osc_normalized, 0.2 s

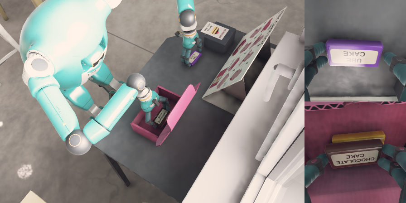R 523 -68 44, 32 6 -94, 1 100 7, 79, tips 0 -50 145, 12 49 147, -12 44 146. L 488 297 23, 14 -1 -99, 12 99 0, 90, tips 0 54 146, 12 -52 147, -12 -53 147. Base. Camera 916 -529 1185, -35 38 -86, 84 53 -11

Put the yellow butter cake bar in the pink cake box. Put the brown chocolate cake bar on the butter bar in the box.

[0.000, 0.000, 0.000, 0.000, 0.000, 0.000, -0.31, 0.000, -0.021, 0.000, 0.000, 0.026, 0.000, 0.000, 0.024, -0.002, 0.000, 0.000, 0.000, 0.000, 0.000, 0.000, -0.31, 0.000, -0.016, -0.001, 0.000, 0.016, 0.000, 0.000, 0.014, 0.000, 0.000, 0.000, 0.000]
